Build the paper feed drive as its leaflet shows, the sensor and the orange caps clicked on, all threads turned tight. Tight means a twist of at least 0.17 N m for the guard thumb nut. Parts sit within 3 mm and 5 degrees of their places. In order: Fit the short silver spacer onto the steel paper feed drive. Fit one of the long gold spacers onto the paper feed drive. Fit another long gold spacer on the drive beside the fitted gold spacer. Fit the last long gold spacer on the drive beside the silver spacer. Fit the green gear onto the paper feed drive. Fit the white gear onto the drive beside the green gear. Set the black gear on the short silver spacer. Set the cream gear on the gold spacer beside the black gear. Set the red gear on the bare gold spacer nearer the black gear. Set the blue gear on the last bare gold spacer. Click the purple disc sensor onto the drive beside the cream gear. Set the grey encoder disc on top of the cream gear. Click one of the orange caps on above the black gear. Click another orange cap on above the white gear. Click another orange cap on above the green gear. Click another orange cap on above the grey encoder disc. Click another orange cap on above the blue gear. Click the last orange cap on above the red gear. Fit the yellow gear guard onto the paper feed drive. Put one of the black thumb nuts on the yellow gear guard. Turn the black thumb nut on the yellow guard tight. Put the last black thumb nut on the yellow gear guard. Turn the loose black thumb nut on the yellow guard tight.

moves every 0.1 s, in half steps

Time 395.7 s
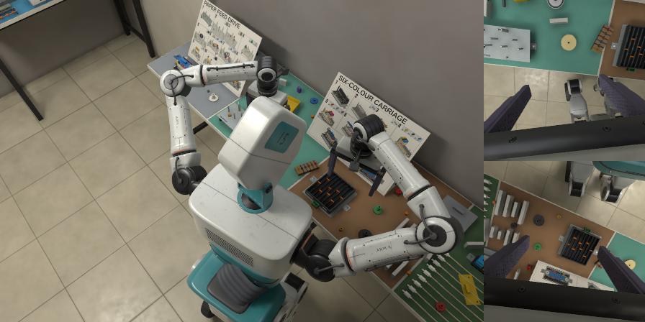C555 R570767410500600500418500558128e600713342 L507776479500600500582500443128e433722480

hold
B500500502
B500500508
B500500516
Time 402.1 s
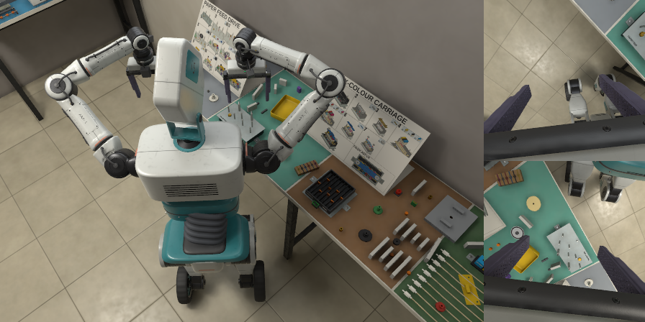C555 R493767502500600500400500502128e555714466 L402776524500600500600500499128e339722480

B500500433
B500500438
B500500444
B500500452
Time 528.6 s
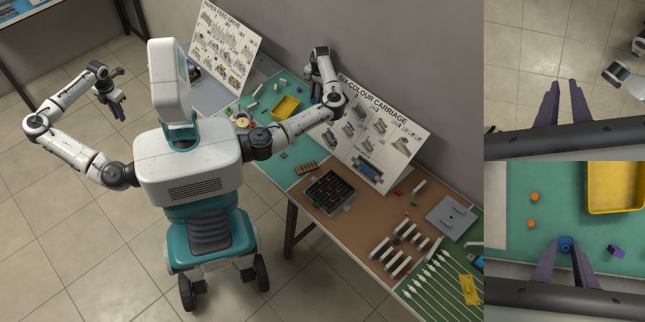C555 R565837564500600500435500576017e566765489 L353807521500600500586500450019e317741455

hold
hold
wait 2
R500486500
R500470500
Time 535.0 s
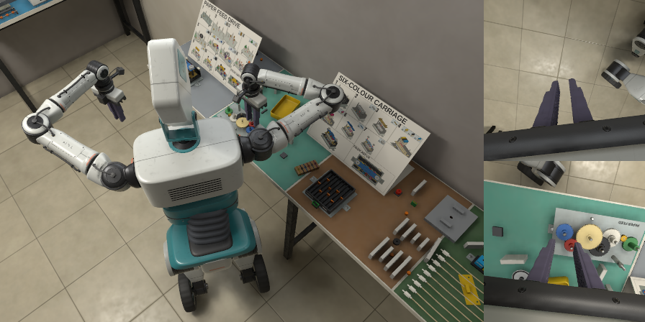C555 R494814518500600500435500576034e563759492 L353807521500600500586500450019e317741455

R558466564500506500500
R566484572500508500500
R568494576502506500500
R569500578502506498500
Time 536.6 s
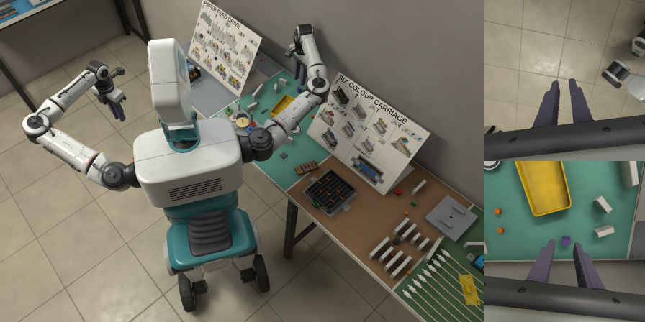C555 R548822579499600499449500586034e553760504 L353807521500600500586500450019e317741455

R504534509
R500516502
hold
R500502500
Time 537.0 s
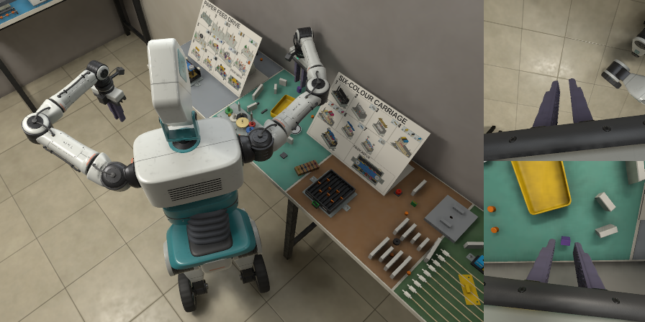C555 R548825579500600500449500586034e553761505 L353807521500600500586500450019e317741455

hold
R500502500
R500510500500498500500
R498522502500496500500
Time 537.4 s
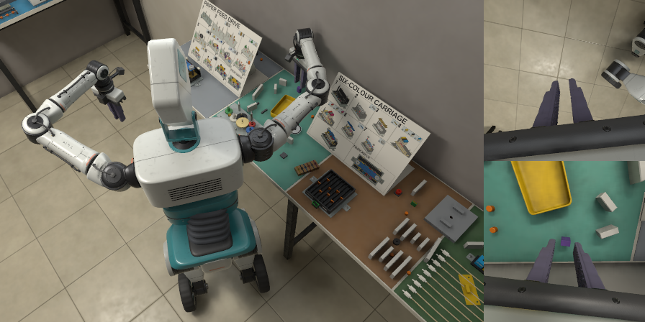C555 R548827579500600500448500585034e553762505 L353807521500600500586500450019e317741455

R498536502
R500544500
R500536500
R500522500
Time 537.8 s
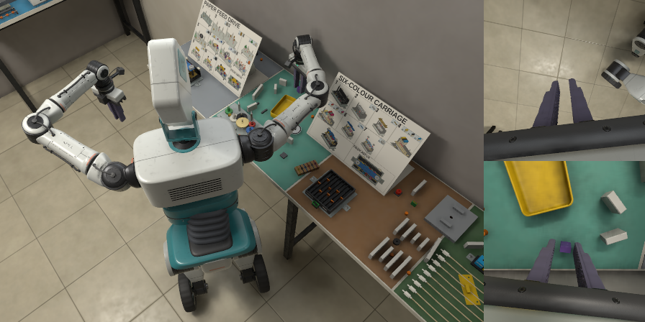C555 R548835580500600500447500585034e553765505 L353807521500600500586500450019e317741455

R500510500
R500504500
hold
R500500500500500500466
hold
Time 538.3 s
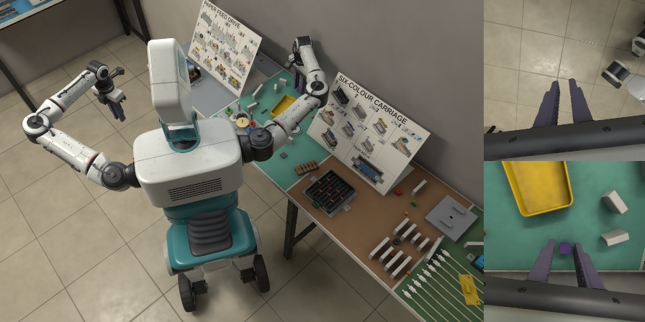C555 R548836580500600500447500585034e553765505 L353807521500600500586500450019e317741455

hold
hold
hold
hold
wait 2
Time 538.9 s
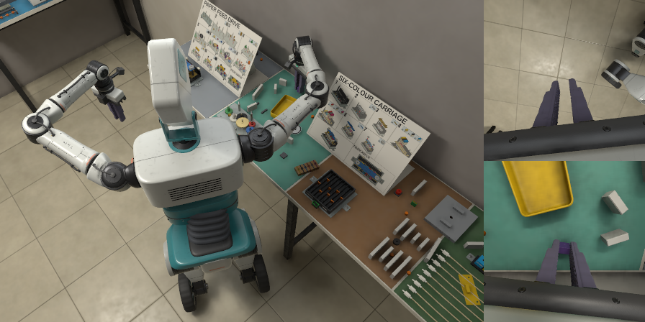C555 R548836580500600500447500585019e553765505 L353807521500600500586500450019e317741455

R500486500
R500470500
R500444500
R495420497
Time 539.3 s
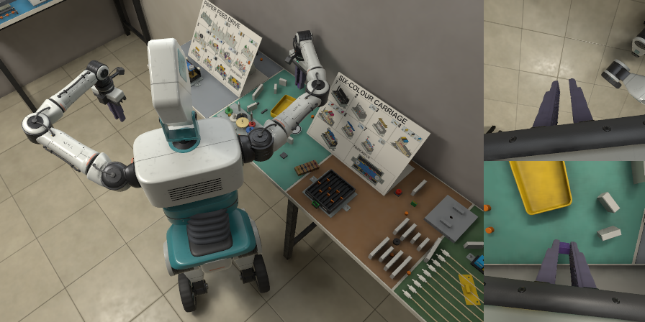C555 R548827580500600500447500585019e553763505 L353807521500600500586500450019e317741455

R483408487
R468410472
R448430455498496500500
R431456440498494500500e525486471
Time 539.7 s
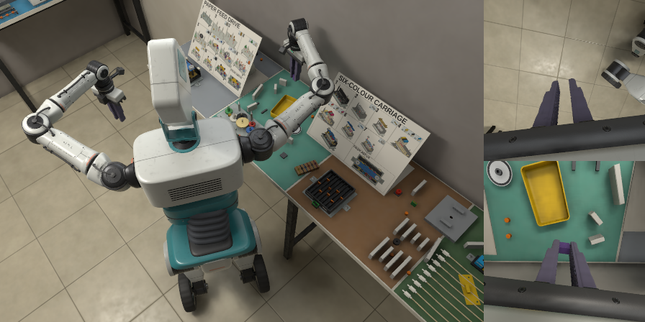C555 R539809572500600501446500584019e556758501 L353807521500600500586500450019e317741455

R420480435498494500500
R416494429
R414500430496496503500
R414502430498494502500
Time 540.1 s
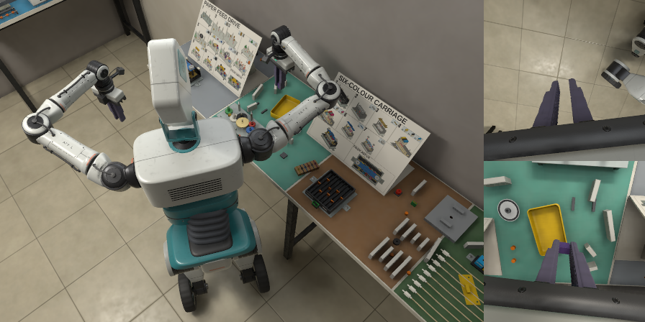C555 R524807559501600501443500582019e561757496 L353807521500600500586500450019e317741455

R414502430498494502500
R414502430
R414504428496496503500
R412502428496494503500e487488515
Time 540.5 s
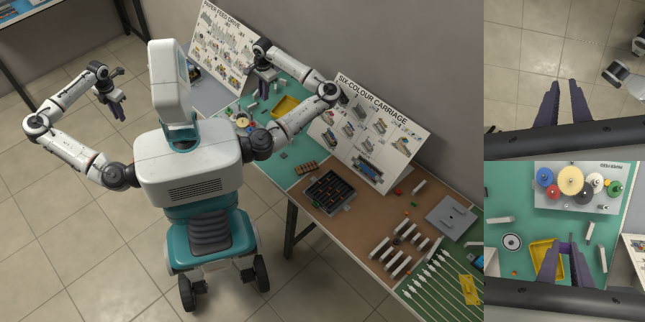C555 R505807543501600501440500580019e561757496 L353807521500600500586500450019e317741455

R412502430498494500500
R414502430498494500500
R414508430496494503500
R417516431
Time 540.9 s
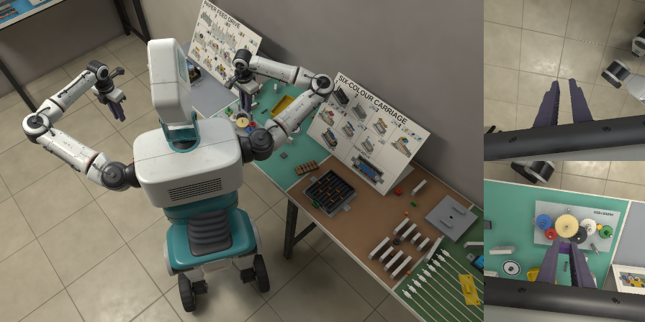C555 R487808528501600501437500578019e555755502 L353807521500600500586500450019e317741455

R427532439498496502500
R442546455e469504529
R466544474e485506515
R487534488
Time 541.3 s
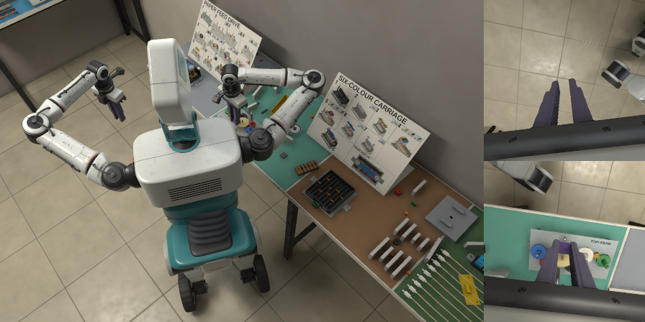C555 R475816518500600500436500576019e549755508 L353807521500600500586500450019e317741455

R497518496
hold
hold
R500500500
R500502500
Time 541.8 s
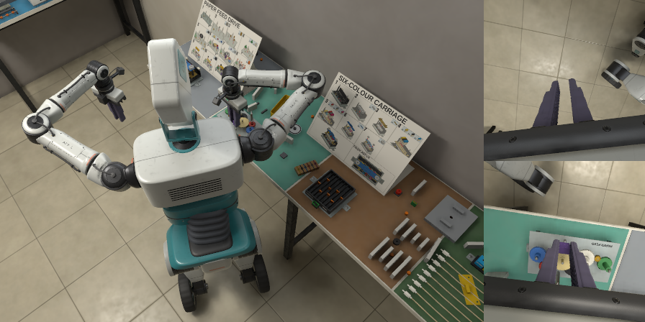C555 R474818517500600500436500576019e549756508 L353807521500600500586500450019e317741455

R498508502
R498516502
R498520502
R498520500
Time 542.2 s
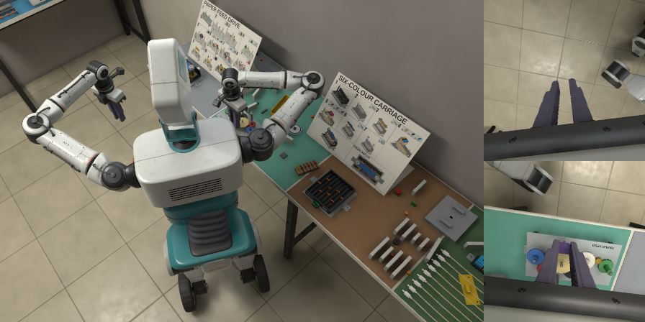C555 R474822518500600500436500576019e549757508 L353807521500600500586500450019e317741455

R500516500
R500512500
R500510500
R500510500
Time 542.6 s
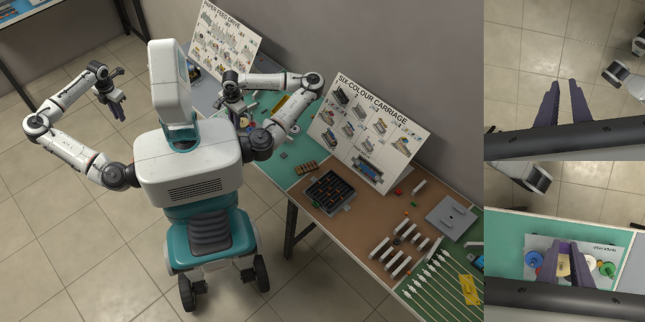C555 R474825518500600500435500576019e549759508 L353807521500600500586500450019e317741455

R500506500
R500502500
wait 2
R500504500
R500510500
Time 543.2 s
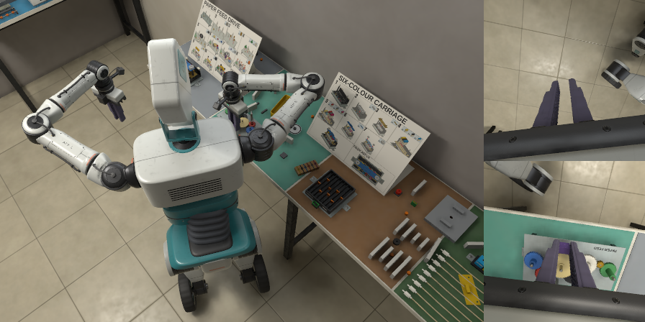C555 R474825518500600500435500576019e549759508 L353807521500600500586500450019e317741455

R500514500
R500514500
R500518500
R500524500
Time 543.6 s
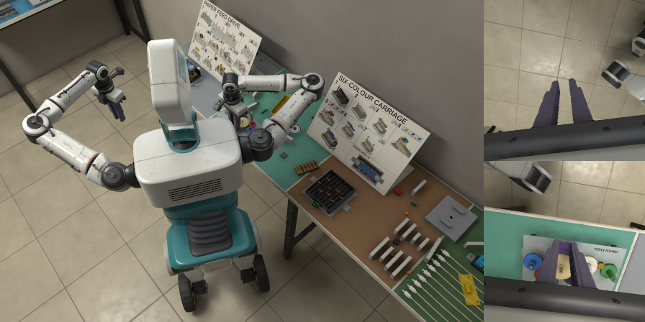C555 R474827518500600500436500576019e549760508 L353807521500600500586500450019e317741455

R500526500
R500532500
hold
hold
R500522500
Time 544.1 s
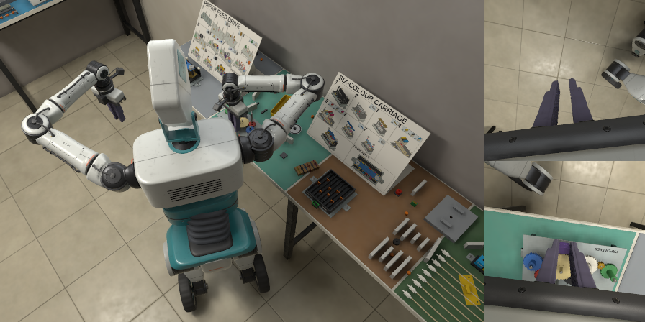C555 R474827518500600501436499576019e549760508 L353807520500600500586500450019e317741455

R500512500
R500502500
R500496500
R500494500
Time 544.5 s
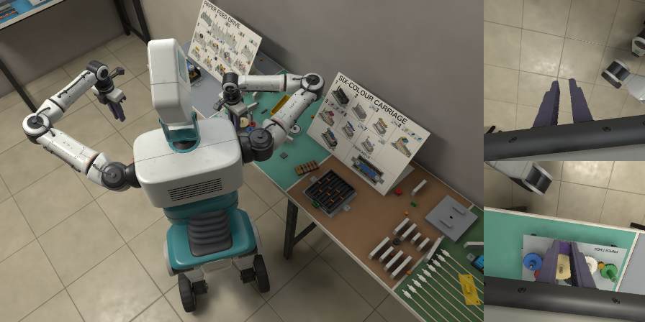C555 R474827518500600500436500576019e549760508 L353807521500600500586500450019e317741455

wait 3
R500494500500500500510
R500494500500500500507
hold
hold
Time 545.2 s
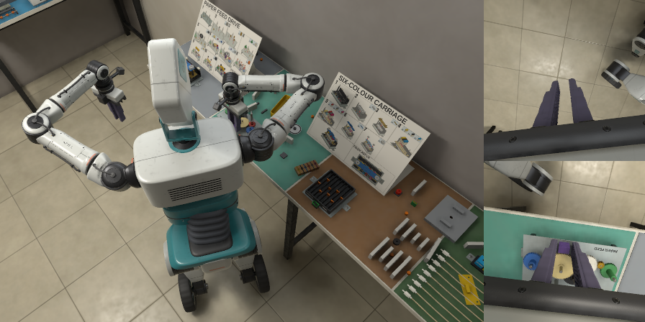C555 R474826518500600500436500577029e549760508 L353807521500600500586500450019e317741455

hold
hold
R500496500
R502484498
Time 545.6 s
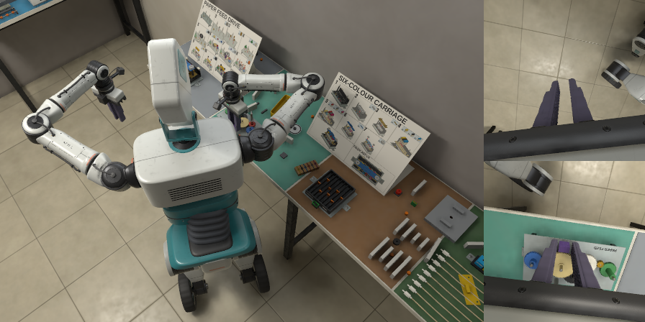C555 R474825518500600500436500577026e549760508 L353807521500600500586500450019e317741455

R510464500
R527444501e518474480
R549442502500500500503
R576456503
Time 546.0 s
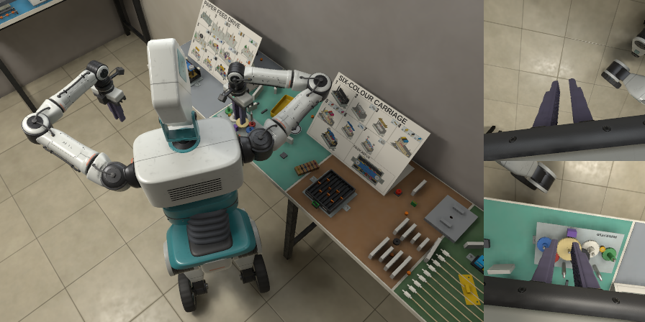C555 R482814518500600500436499577026e554756504 L353807521500600500586500450019e317741455

R595474505
R603488504
R603498506500500498503
R603500506
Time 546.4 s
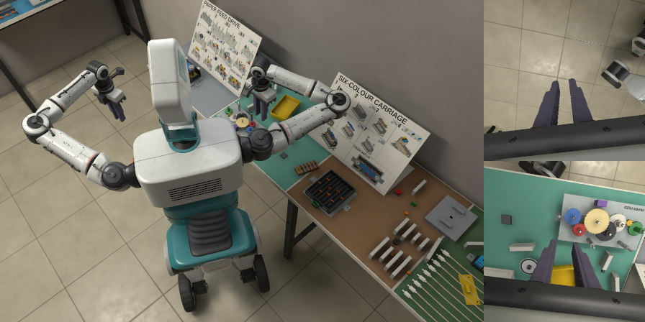C555 R505811520499600500436499576029e568759486 L353807521500600500586500450019e317741455

R605500505
R605502505
R603508506
R599520505
